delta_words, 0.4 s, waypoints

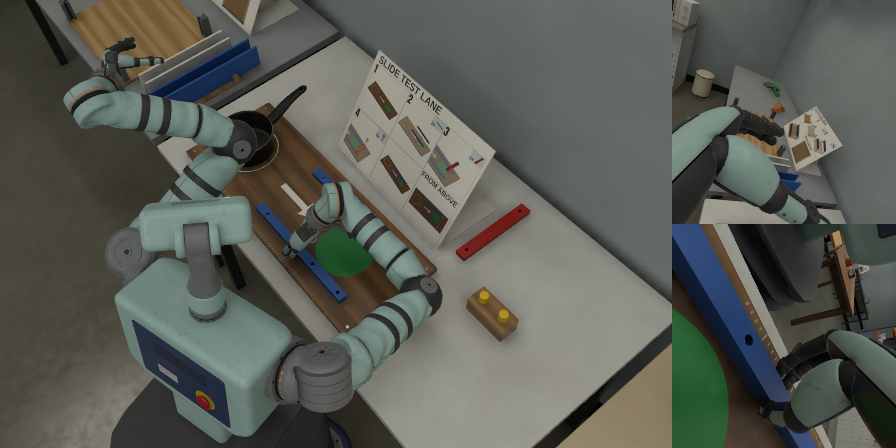R -199 1401 872, -22 93 28, -79 0 -62, 20, tips 13 23 104, 20 56 105, 5 56 105. L -454 906 1041, 68 31 67, 72 -8 -69, 81, tips 13 10 103, 18 -89 104, 3 -89 105. Base. Camera 2259, -6 83 56, 100 8 0

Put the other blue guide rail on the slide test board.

R down 2 near 1 tipaway 0 open 2t500499500i500501500m500501500 L right 0 tipaway 0 B500500500
